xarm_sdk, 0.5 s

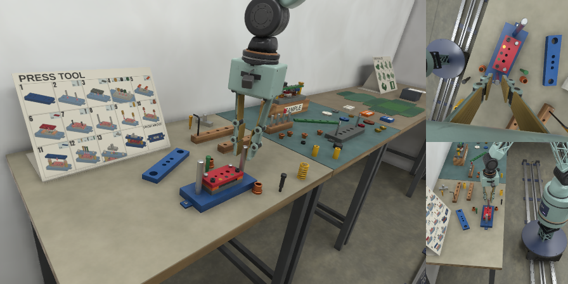R 641 -64 960, 0 0 -100, 98 -19 0, 28. Base. Camera 491 623 1292, 31 -85 -42, -92 -38 10
arm.set_servo_cartesian([640.8, -64.1, 960.0, 179.9, 0.3, 79.1])
arm.set_gripper_position(137)
base.move(0.0, 0.0, 0.0)

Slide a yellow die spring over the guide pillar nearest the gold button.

arm.set_servo_cartesian([641.7, -64.1, 988.4, 179.9, 0.3, 79.1])
base.move(0.1, -0.1, 0.0)
